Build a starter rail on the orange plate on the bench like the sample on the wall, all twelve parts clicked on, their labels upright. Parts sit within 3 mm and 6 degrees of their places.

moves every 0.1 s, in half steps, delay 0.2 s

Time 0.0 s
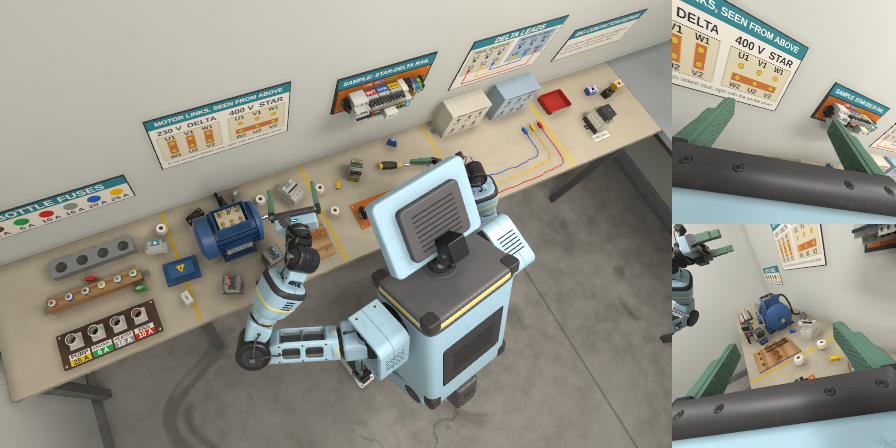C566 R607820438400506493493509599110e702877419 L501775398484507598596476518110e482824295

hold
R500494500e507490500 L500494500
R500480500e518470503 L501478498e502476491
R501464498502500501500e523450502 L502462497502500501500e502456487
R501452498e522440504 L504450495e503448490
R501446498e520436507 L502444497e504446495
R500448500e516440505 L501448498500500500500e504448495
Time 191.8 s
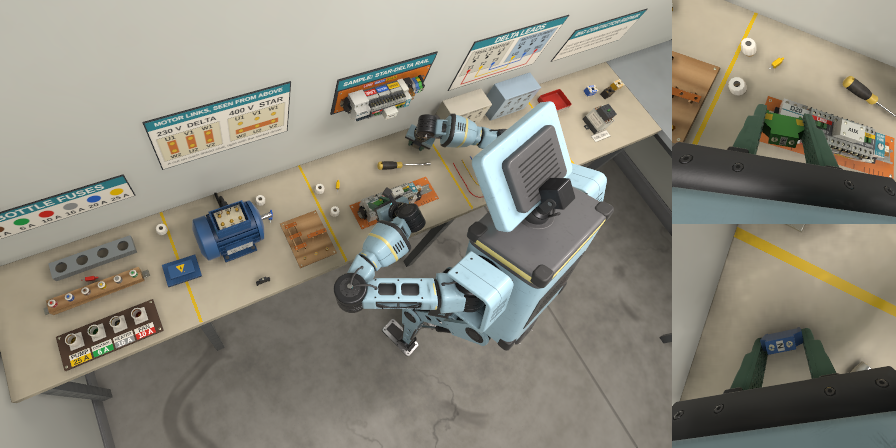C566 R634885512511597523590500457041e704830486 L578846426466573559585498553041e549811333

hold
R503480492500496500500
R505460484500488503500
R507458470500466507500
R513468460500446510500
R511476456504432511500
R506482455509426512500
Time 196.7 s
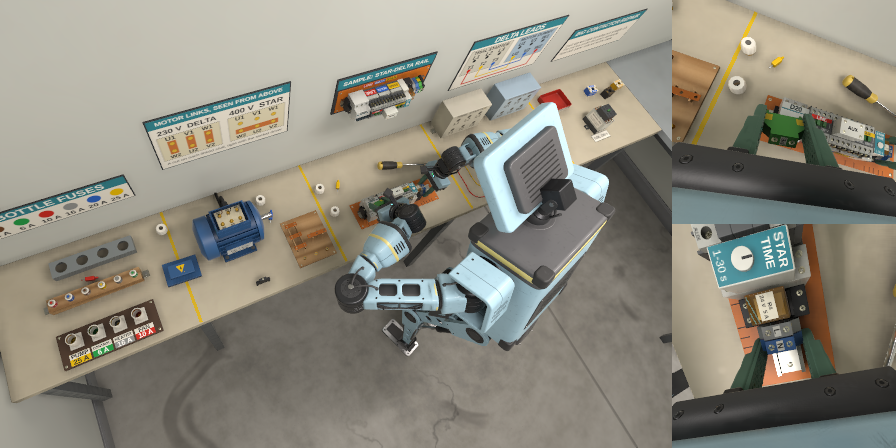C566 R636883458475596488455500589041e722823492 L579846425466573559585498552041e549811333

hold
hold
hold
R500500500500500500512
hold
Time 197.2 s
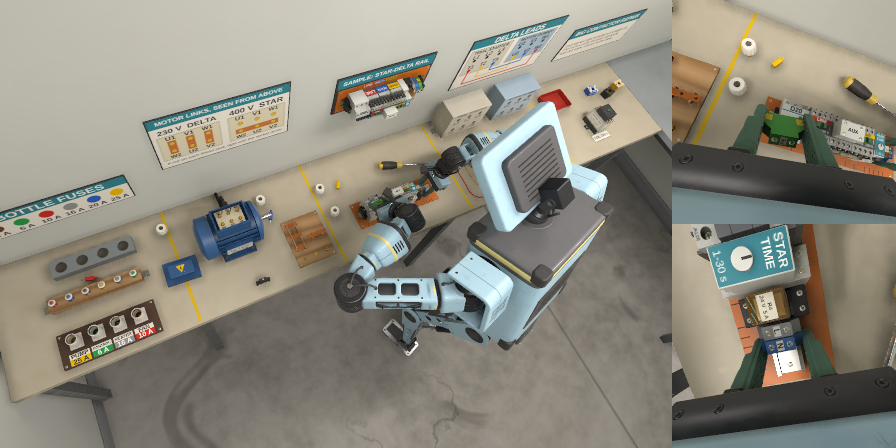C566 R636883458475596488455500589041e722823492 L578845426466573559585498553041e549811333

hold
hold
hold
hold
R508478503
R515456506 L505500504
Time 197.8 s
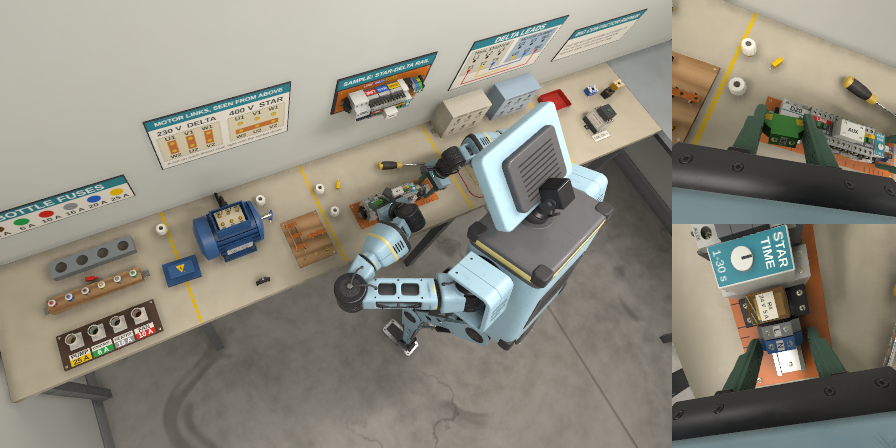C566 R636883458475596488455500589053e722823492 L578845426466573559585498553041e549811333

R518446509 L525500516493508502500
R518446513 L552504531488516506500
R512446524503504502500 L576504549486528509500
R504444538509508504500 L593502559486542512500e521496603
R495436561518514509500 L599502564492552514500e523490592
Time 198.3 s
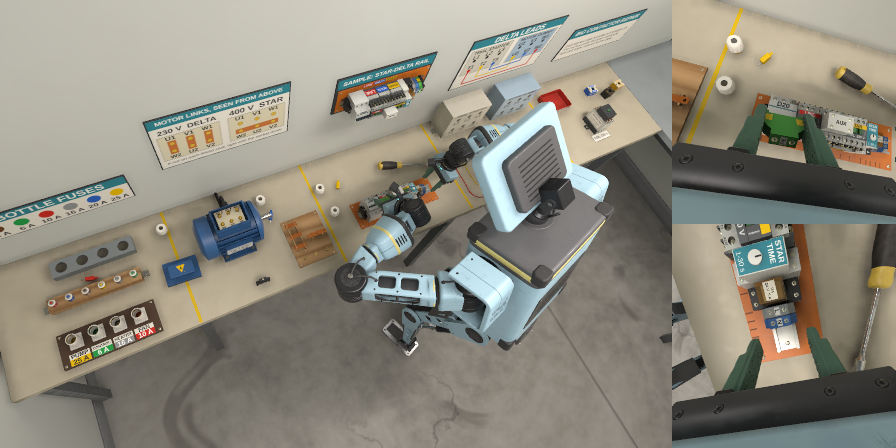C566 R640870460475596488456499590053e726818494 L586846431469576557589503545041e550812341

R488424583526522512500 L601502565499558514500e524494578
R484418595532526517500 L601500565506562519500e527496570
R482416601536528522500 L601500565509564524500e530492570
R485416601537530527500 L599504564501562528500
R486414599536528529500 L597512560488560533500
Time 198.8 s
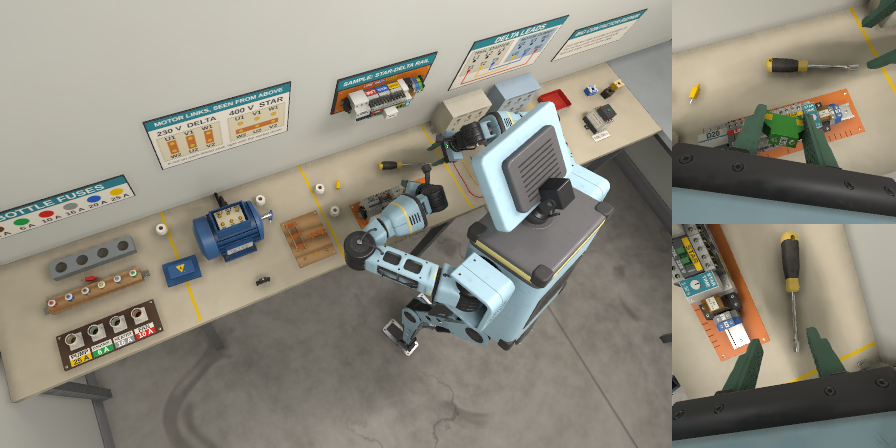C566 R637851481463592516475474593053e730809497 L613846449488574566598520494041e557811366

R485416594531524526500e510472503 L591522553471556533500
R487424585526520522500 L579534541456552529500
R491442566518512516500 L561552528446548525500
R495462544510506510500 L547568517443544520500
R496480522 L525576504443538513500
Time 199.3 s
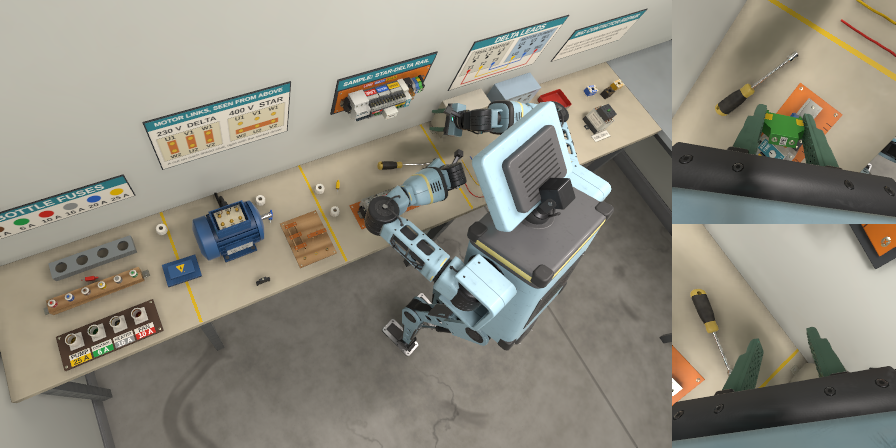C566 R632829507451572549505446584053e734801498 L638853464499588548571534438041e572801391

L507580490447534508500
L497574488459526505500
R498500499 L494562491474516501500
L494550495487508500500
L494540498
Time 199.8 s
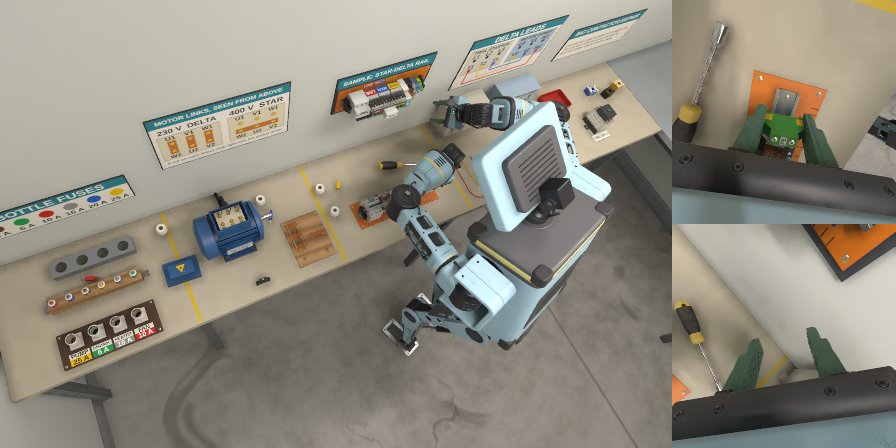C566 R631825511450569552508444583053e734800498 L642873463500600503545503411041e591805405

L497522498
hold
hold
L500500500
hold
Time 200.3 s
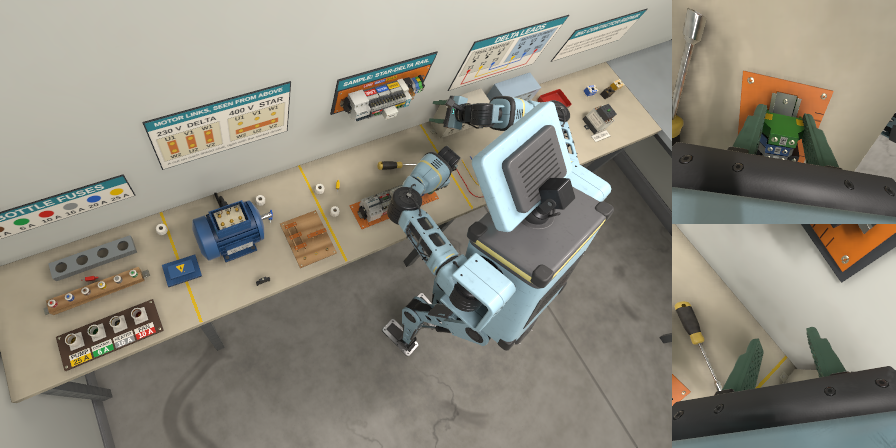C566 R631825511450569552508444583053e734800498 L641880463500600499543500410041e593809405

L491504498
L484508495
L486508495497498500500
L495508496
L500508500500500500500
L500508500
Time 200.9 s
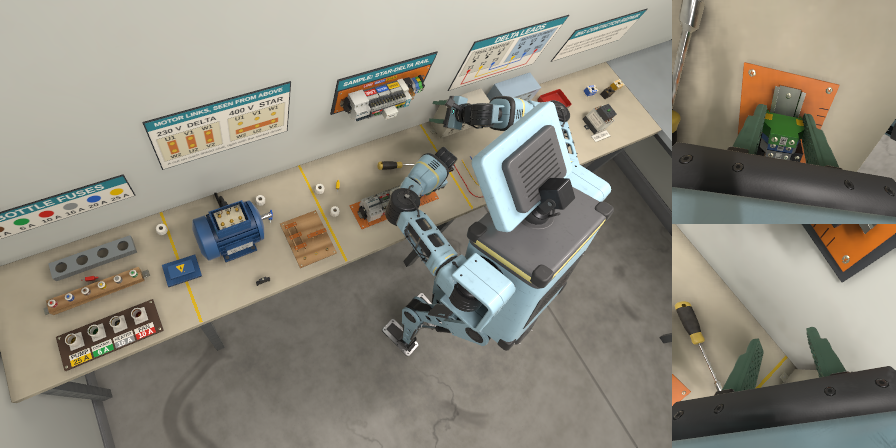C566 R631825511450569552508444583053e734800498 L639882462500600498544499410041e592810404

L499504502
L499502504
L500500500
L502500497
L501502498
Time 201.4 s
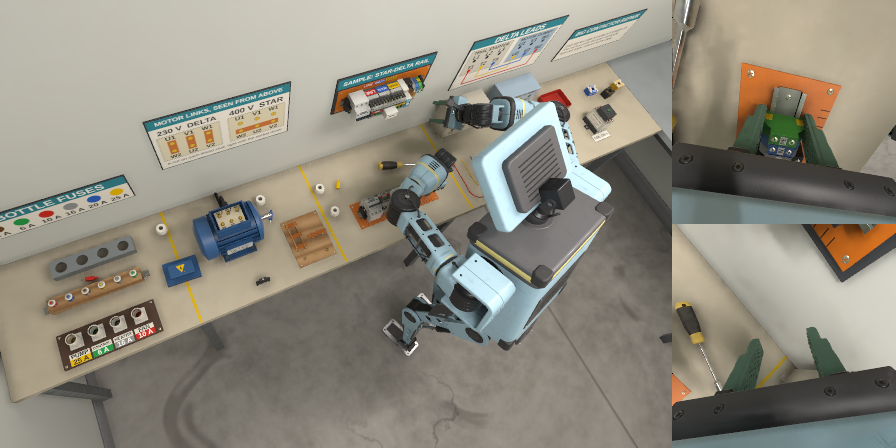C566 R631825511450569552508444583053e734800498 L639883462500600498543499410041e592811404

L500506500
L499516502
L500526500
L500534500
L500540500
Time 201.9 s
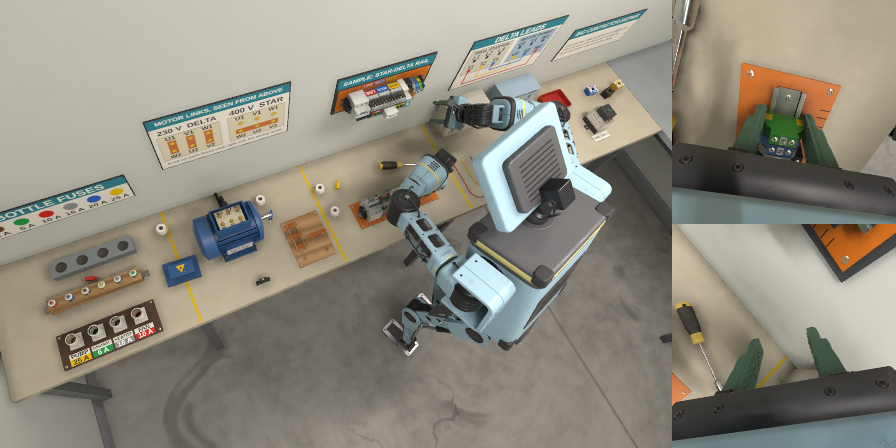C566 R631825510450569552508444583053e734800498 L639883462499600499543499410041e592811404

hold
L500536500
L500520500
L500502500
L500498500
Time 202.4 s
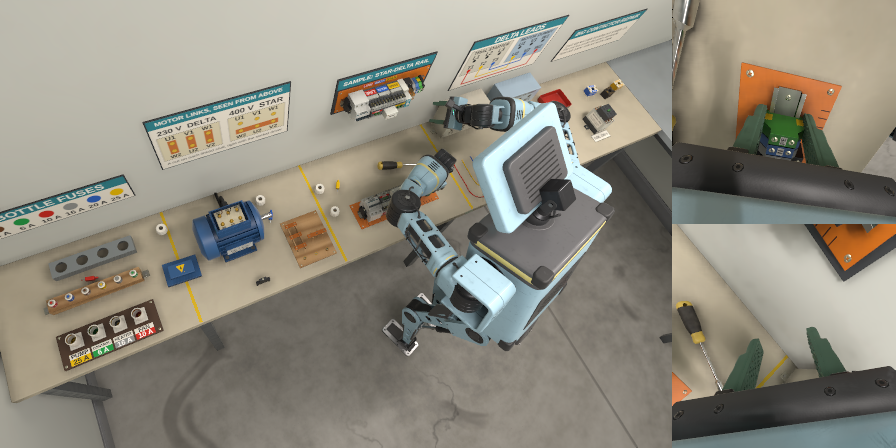C566 R631825510450569552508444583053e734800498 L639883462500600499543499410041e593811404

hold
hold
hold
L502498501500500500512
hold
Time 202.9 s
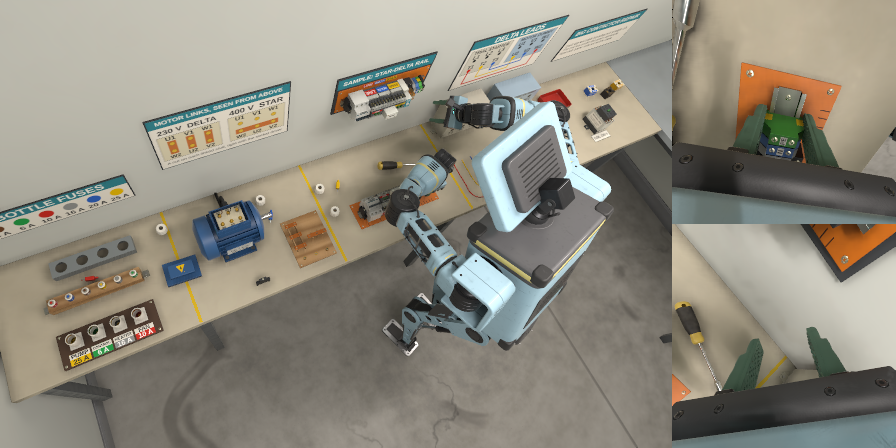C566 R631825511450569552508444583053e734800498 L639883462500600499543499410041e592811404

hold
hold
hold
hold
L502478501
L503454502
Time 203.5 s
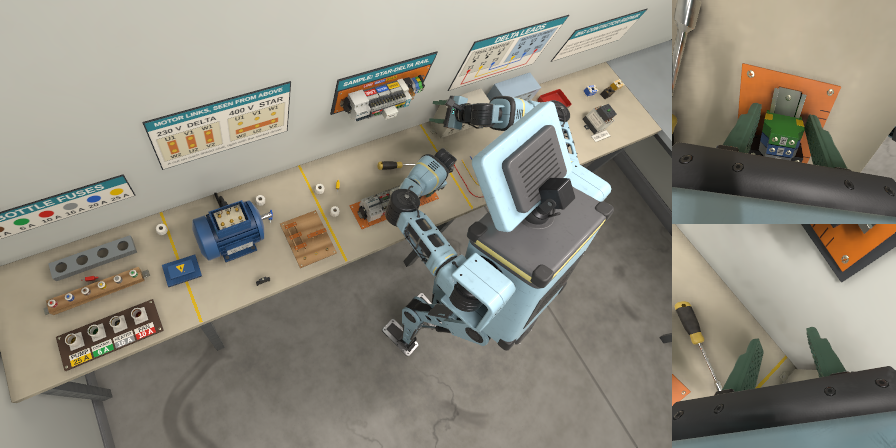C566 R631825511450569552508444583053e734800498 L639883462500600499543499410053e592811404

L503442502
L505440504
L504434505513496500500
L500430507527492498503
L477428500542490497500
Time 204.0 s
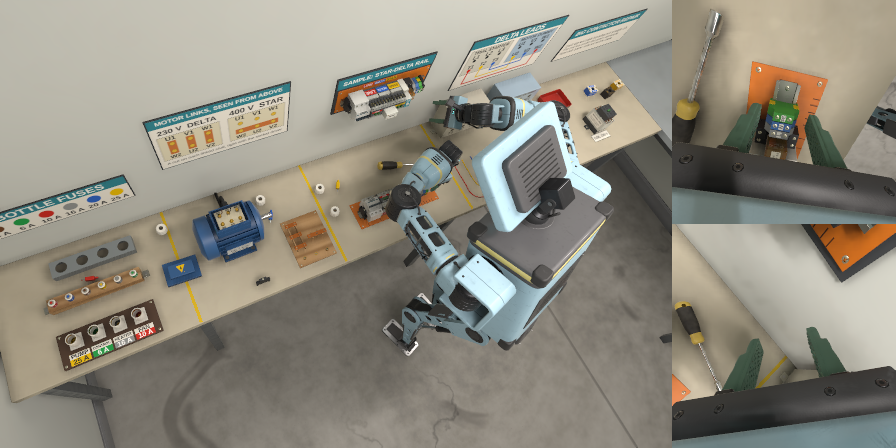C566 R631825511450569552508444583053e734800498 L640869463500600500544500410053e591804405

L455428494555488496500
L434432485564484495500
L414438478570482497500
L399444468559480501503
L394452458540478503500
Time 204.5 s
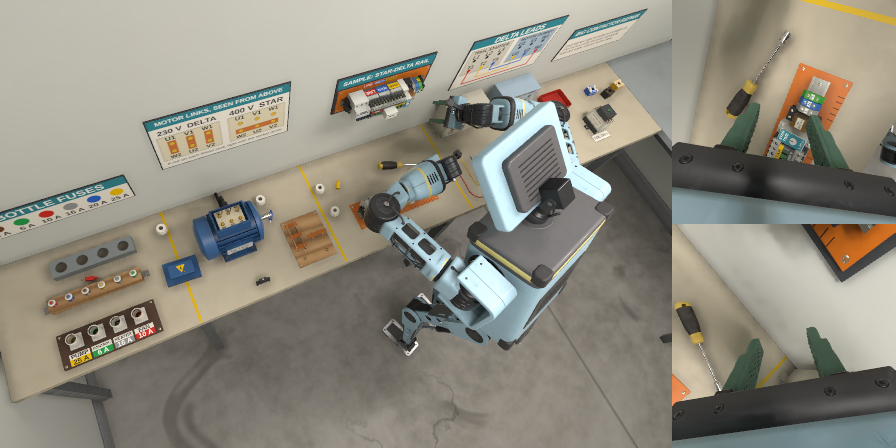C566 R631825511450569552508444583053e734800498 L628850461498588548555541427056e571795391

L391460456520474503500
L389464455506472502500
L389464452499472502505
L389466452499472502500e470472413
L388470449500470500503e477474413
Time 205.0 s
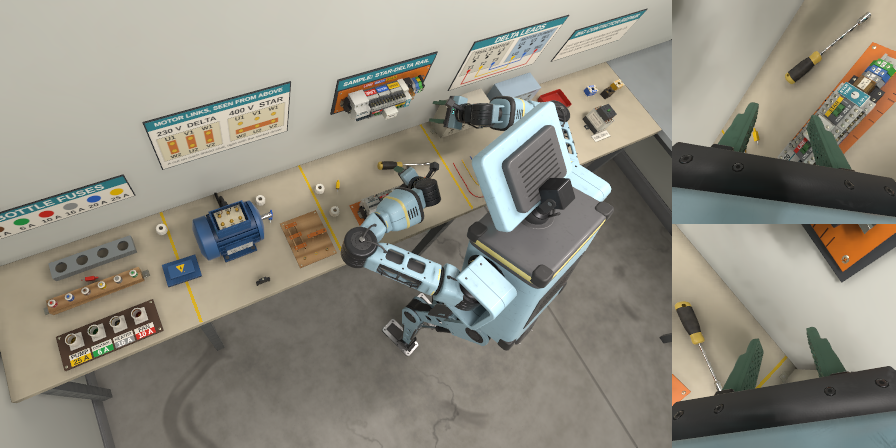C566 R631825511450569552508444583053e734800498 L598837449482572567567559455064e552795362

L389476445498470499500e483482412
L390486440498468499500e489492414
L389494438500468500500e495498414
L393504433500468500505e499504414
L395516430500468500500e504508418
